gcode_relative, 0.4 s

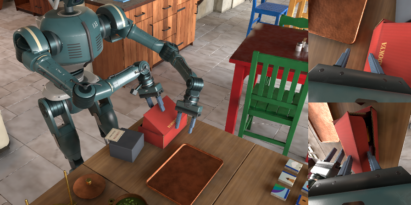R 427 144 117, 42 9 -90, -89 -17 -43, 45. L 563 168 63, 9 -41 -91, -98 -20 -1, 55. Base. Camera 1224 -723 942, -57 60 -56, 73 69 0

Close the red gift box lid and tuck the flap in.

T1 G91 G1 X-3.6 Y-1.6 Z-17.2 A-0.4 B0.7 C-0.9 S75.2
T2 G91 G1 X0.0 Y0.0 Z0.0 A0.0 B0.0 C0.0 S55.1
